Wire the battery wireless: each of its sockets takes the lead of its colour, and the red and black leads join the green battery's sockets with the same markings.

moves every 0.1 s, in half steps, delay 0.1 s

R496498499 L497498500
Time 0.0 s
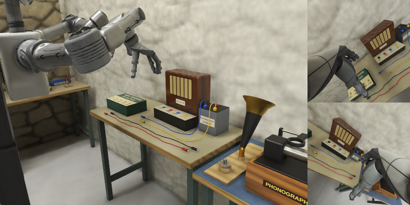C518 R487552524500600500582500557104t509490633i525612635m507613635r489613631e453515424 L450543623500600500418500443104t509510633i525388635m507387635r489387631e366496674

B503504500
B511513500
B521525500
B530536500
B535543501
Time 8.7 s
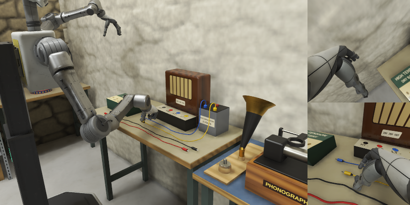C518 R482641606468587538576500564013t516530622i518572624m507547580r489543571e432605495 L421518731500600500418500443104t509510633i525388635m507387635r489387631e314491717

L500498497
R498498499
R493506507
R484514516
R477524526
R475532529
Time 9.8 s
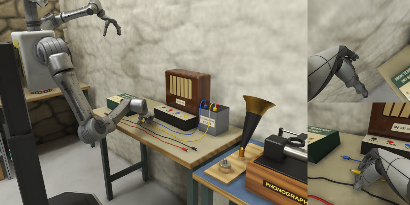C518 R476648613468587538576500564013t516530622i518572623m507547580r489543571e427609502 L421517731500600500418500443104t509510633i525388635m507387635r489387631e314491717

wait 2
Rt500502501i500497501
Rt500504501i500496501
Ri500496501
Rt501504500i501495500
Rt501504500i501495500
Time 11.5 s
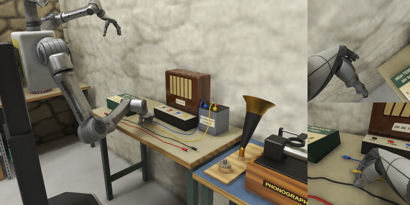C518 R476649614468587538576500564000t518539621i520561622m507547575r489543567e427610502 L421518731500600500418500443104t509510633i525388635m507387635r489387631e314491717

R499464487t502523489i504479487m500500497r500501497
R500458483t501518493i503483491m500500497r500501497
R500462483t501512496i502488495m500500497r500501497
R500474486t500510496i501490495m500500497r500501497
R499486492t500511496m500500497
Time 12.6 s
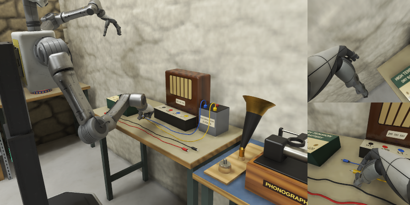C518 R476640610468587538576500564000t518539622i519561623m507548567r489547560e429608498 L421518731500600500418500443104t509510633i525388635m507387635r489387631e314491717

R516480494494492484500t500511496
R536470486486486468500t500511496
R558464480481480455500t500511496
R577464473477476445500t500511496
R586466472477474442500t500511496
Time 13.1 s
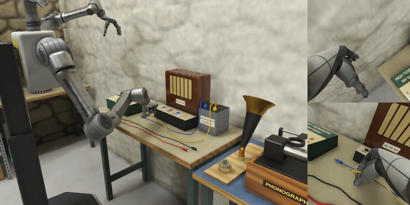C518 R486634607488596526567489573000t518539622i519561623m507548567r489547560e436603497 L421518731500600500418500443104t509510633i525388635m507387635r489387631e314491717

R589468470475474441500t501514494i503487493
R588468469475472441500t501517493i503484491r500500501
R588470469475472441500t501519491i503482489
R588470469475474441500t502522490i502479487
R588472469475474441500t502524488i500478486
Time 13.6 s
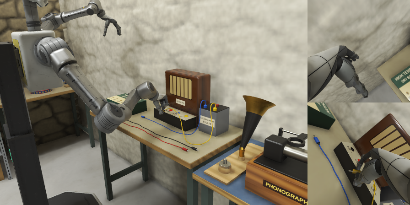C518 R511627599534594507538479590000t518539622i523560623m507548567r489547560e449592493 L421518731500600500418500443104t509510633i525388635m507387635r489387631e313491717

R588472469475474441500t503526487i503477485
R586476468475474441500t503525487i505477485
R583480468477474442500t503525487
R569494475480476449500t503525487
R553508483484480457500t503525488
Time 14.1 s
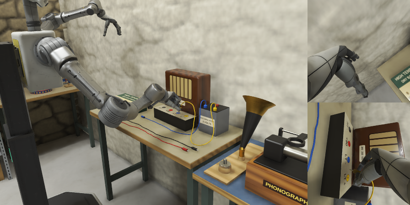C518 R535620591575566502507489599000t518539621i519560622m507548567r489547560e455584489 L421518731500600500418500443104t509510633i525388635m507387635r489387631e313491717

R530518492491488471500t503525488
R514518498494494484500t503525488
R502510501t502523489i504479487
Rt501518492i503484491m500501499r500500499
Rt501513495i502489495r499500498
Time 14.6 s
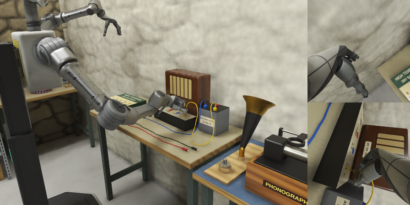C518 R542623590586551504498496600000t518539621i520561623m507548567r489547560e453588491 L421518731500600500418500443104t509510633i525388635m507387635r489387631e313491717

Rt500511496i500491496r500500499
Rt501511496i500490495
Rt501511496m500500501r500500501
Rt501511496
Rt501511496
Rt501511496
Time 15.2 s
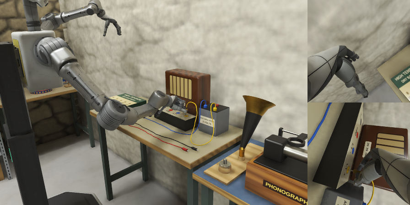C518 R542623590586551504498495600000t518539622i519561623m507549567r489547560e452588491 L421518731500600500418500443104t509510633i525388635m507387635r489387631e313491717

Rt500511496
Rt500511496
Rt500511496
R498500499t500511496
R498502499t500511496
R498506499t500511496
R500508500t500511496
R500510500t500511496
R498506499t500511496
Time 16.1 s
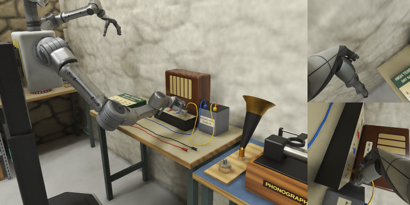C518 R542625590586551504498495600000t518539622i519561623m507549567r489547560e452589492 L421518731500600500418500443104t509510633i525388635m507387635r489387631e313491717

R497504498t500511496
Rt500511496
Rt500512495i502488494
Rt501515494i503485492
Rt501518492i504483490
R498504499500500497500t502523489i505478486
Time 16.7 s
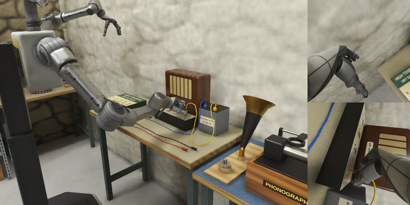C518 R542625590586551504498495600000t518539621i519561623m507549567r489547560e451589492 L421518731500600500418500443104t509510633i525388635m507387635r489387631e313491717

R498510499499500494500t503526487i506475483
R496516499497500493500t503528485i506475482
R496520499t503529485i506474482
R498522499t503529485
R498524499t503529485
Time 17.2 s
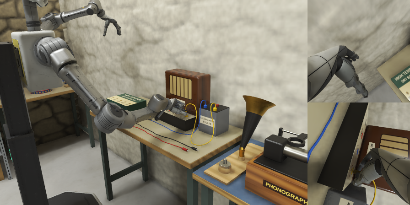C518 R542627590588548504498497600000t518539621i519560623m507549567r489547560e449593494 L421517731500600500418500443104t509510633i525388635m507387635r489387631e314491717

R498520499t503529485
Rt503529486i506474482
Rt503529486
R498514496t503529485
R498510496t503529485
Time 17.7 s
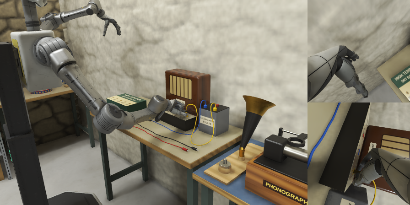C518 R542628591588548504498497600000t518539622i519560622m507549567r489547560e448593495 L421517731500600500418500443104t509510633i525388635m507387635r489387631e314491717

R498506496t503529485
Rt503529485
Rt503529485
R497506498t503529485
Rt503529485
Rt503529485
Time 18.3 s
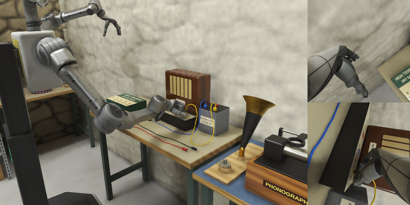C518 R542628590588548504498497600000t518539622i519560623m507549567r489547560e449593494 L421518731500600500418500443104t509510633i525388635m507387635r489387631e314491717

R497504498t502516494i503485492
R497500498t500499500i500499500
R497498498i500501500
R495498497
R492496497t500500499i500500499
R485492497t500499500
R474488499503500502500t499495500i499505499m500500501
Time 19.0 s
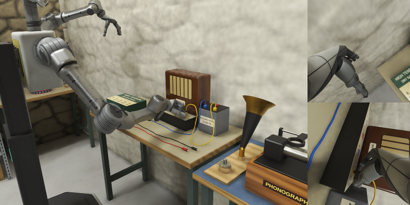C518 R541628590587549503498497600002t518538621i519562623m507549567r489547560e448593493 L421518731500600500418500443104t509510633i525388635m507387635r489387631e314491717

R460486501506504509500t499493501i499509501m500499505r500498505
R449486510510510521500m500498508r500497507
R441490522515516535500m500498508r500497507
R436494536518520547500m500499507r500499506
R431498547523522555500
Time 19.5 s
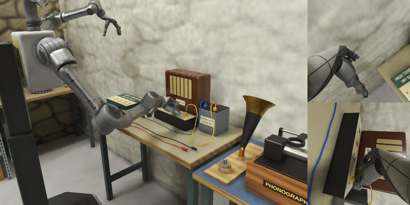C518 R529626593577563502507489599012t516531622i518571624m507547576r489544567e448593492 L421517731500600500418500443104t509510633i525388635m507387635r489387631e314491717

R427498552523524558500m500500503r500500503
R426498553525526559500
R427500552525526559500
R428504550524524560500e494522547
R431508549524524560500e490522546
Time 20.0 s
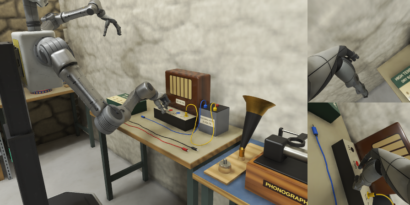C518 R509628607537593506537479591012t516530622i518571624m507547580r489544571e447598502 L421518731500600500418500443104t509510633i525388635m507387635r489387631e314491717

R431512549525526559500e480528547
R432518548525526559500e468534546
R433526546525524559500
R439534542524524556500
R446544535522522552500
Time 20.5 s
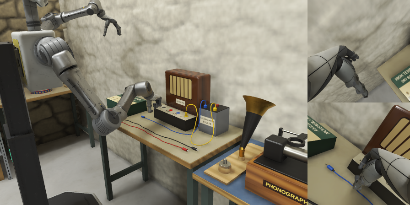C518 R491632619493597522562487577012t516530622i518571624m507547580r489544571e440604511 L421518731500600500418500443104t509510633i525388635m507387635r489387631e313491717

R458542529517518541500
R473534518512512528500
R486520510507508515500
hold
hold
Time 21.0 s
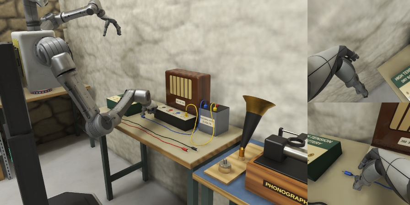C518 R481640626468587538575499566012t516530622i518571624m507547580r489544571e431610517 L421517731500600500418500443104t509510633i525388635m507387635r489387631e313491717

R501500498i499501500
hold
R498504503i499502500
R493510510499502502500
R485522521499504502500
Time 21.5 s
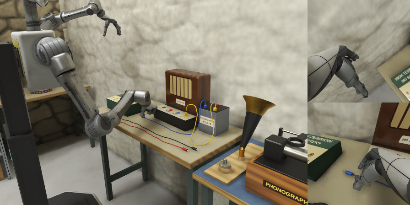C518 R480641627468587538575499566012t516530622i518570623m507547580r489544571e430611517 L421518731500600500418500443104t509510633i525388635m507387635r489387631e314491717

R479530529499504502500i499502500
R479532527500504500500
R483526517
R490518508i500499500
R496510502
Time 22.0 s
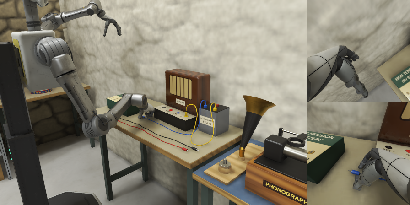C518 R476648633468586539578500563013t516530622i518572624m507547580r489544571e425614523 L421518731500600500418500443104t509510633i525388635m507387635r489387631e314491717

R498508499
hold
hold
hold
Rt500501500i500498500
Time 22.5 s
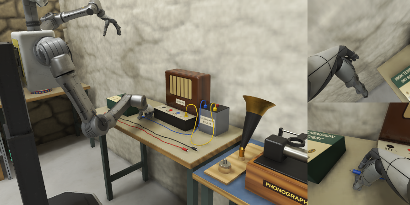C518 R476649634469586539578499563013t516530621i518572623m507547580r489544571e425614524 L421518731500600500418500443104t509510633i525388635m507387635r489387631e314491717

Rt500509498i501491497m500500498r500500498
Rt501518495i503482493m500500496r500500497
Rt503526490i505476487r500500497
Rt502522492i504481490m500500497r500500497
Rt502522492i504481490m500500497r500500497
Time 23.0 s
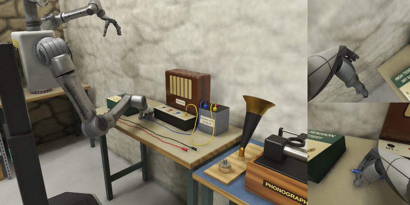C518 R476649634468586539578500563000t518539619i519561620m507547576r489544568e425614524 L421518731500600500418500443104t509510633i525388635m507387635r489387631e314491717

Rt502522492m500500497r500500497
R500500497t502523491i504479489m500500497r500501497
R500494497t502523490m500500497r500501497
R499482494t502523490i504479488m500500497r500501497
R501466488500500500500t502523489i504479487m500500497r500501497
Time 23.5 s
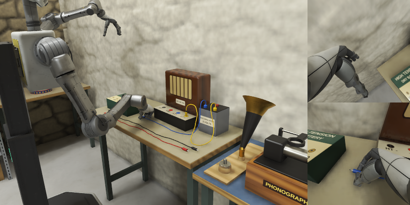C518 R476649634468586539578500563000t518540621i520561622m507547571r489545563e425614524 L421518731500600500418500443104t509510633i525388635m507387635r489387631e314491717

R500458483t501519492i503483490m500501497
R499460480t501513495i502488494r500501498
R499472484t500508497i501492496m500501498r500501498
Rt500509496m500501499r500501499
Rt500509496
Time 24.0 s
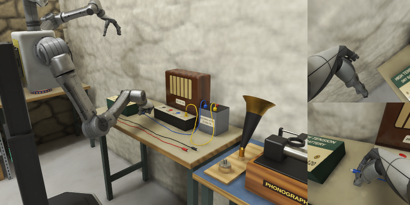C518 R476640630469587539578500563000t518539621i519561622m507548567r489546559e426613521 L421517731500600500418500443104t509510633i525388635m507387635r489387631e313491717

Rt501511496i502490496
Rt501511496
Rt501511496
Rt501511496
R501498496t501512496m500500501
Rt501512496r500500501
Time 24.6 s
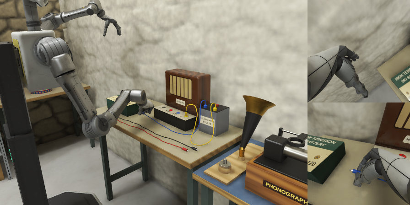C518 R476640631468587539578500563000t518539621i520561622m507549567r489547559e426613521 L421518731500600500418500443104t509510633i525388635m507387635r489387631e313491717

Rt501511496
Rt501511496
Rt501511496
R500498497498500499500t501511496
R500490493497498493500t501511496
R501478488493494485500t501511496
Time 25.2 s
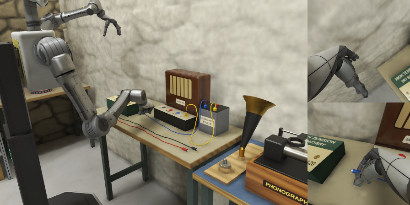C518 R476640630470587538577499563000t518540622i520561623m507549568r489547560e426613520 L421518731500600500418500443104t509510633i525388635m507387635r489387631e313491717

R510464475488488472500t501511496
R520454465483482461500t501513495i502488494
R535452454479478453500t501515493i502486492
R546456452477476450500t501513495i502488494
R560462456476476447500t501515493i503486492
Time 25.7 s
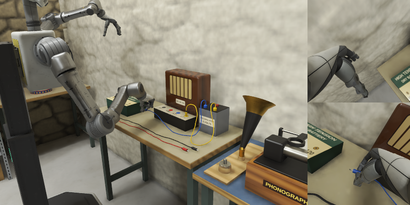C518 R482631622493597523566487574000t518540622i519561623m507549568r489547560e433609515 L421518731500600500418500443104t509510633i525388635m507387635r489387631e313491717

R566468461476474447500t501511496i502490495m500500499r500500499
R570472466476474447500t501511496
R573476468477476445500t501512495i502488494
R576480472477476445500t501513495
R577482473476476447500t501515493i502486492m500500501r500500501
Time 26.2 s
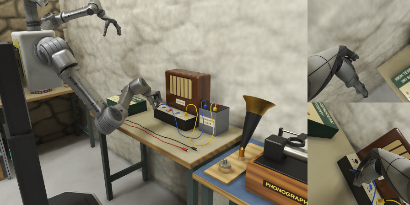C518 R504623612541591504536479591000t518540622i520561623m507549567r489547559e447598505 L421518731500600500418500443104t509510633i525388635m507387635r489387631e313491717

R577484473478476448500t502518491i503483490
R576486472478476448500t502521490i504481489
R574488471478476448500t503523489i505479487
R568492472478478448500t503526487i505477485
R557502479482480453500t503526487
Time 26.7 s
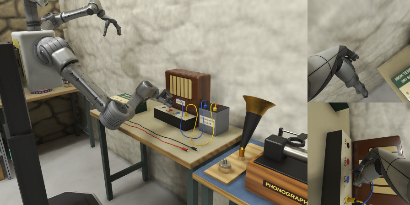C518 R523619606574567501510487599000t518540622i519561622m507549568r489547560e453591500 L421518731500600500418500443104t509510633i525388635m507387635r489387631e313491717

R539514486485484462500t503526487
R521520495490488476500t503525487
R508518499495494487500t502523488i504478486
Rt501518492i503483490m500500499r500501499
Rt501513495i502488494m500501498r500501498
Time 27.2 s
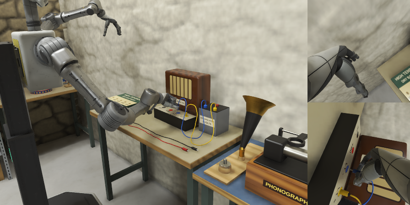C518 R531622604588547503498497600000t518540622i520561623m507549568r489547560e451593499 L421518731500600500418500443104t509510633i525388635m507387635r489387631e313491717

R498498499t501511496i501490495r500500499
Rt501511496m499500500
Rt501511495m500499501
hold
hold
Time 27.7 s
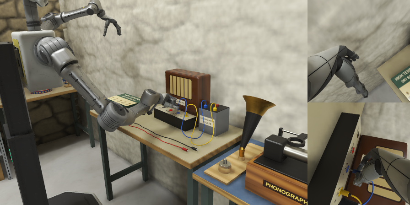C518 R531622604588547503498497600000t518540622i520562623m507549567r489547559e451593499 L421518731500600500418500443104t509510633i525388635m507387635r489387631e313491717

R499496502
hold
hold
hold
R500500497
R500504497
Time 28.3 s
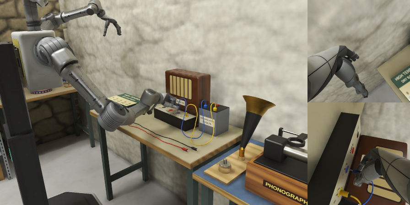C518 R531622604588547503498496600000t518540622i520562623m507548567r489547559e451593500 L421518731500600500418500443104t509510633i525388635m507387635r489387631e313491717

R500510497
R498512499
R498510499
R498506499
hold
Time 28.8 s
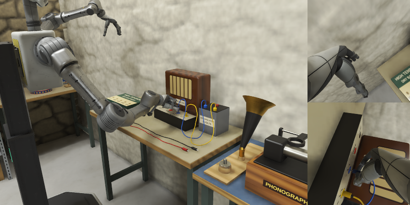C518 R532624604588547503498496600000t518540622i520562623m507548567r489547559e450594500 L421518731500600500418500443104t509510633i525388635m507387635r489387631e313491717

R500502497t501512495i501488494r500500501
Rt502515493i502486492
Rt502518492i503483491
Rt503523489i505479487
R497506498502500497500t503527486i505476483
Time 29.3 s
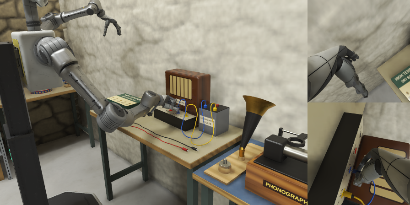C518 R532625604588547504498496600000t518540622i520561623m507548567r489547560e450595501 L421518731500600500418500443104t509510633i525388635m507387635r489387631e313491717

R495514497503500492500t504528485i505474482
R495522497t504528485
R497524498t504528485
R498524499t504528485i506475483
R500526497t504528485
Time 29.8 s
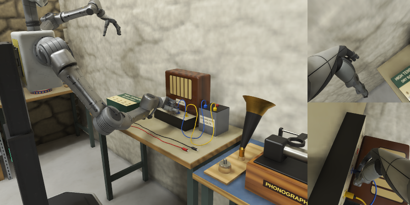C518 R531627604590544504498495600000t518540622i519561622m507548567r489547560e445598502 L421517731500600500418500443104t509510633i525388635m507387635r489387631e314491717

R501524498t503528485
Rt503528485
R500514497t503528486
R500510497t503528486
R500508497t503528485
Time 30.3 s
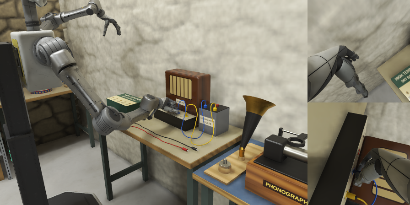C518 R531628604590544504498495600000t518540622i519561622m507548567r489547560e445599503 L421518731500600500418500443104t509510633i525388635m507387635r489387631e314491717

R500504497t503528485
Rt503528485
Rt503528485
Rt503528485
Rt503528485
Rt502522490i504481488
R500502497t500508497i501493496
R500498497t500499500i500500501
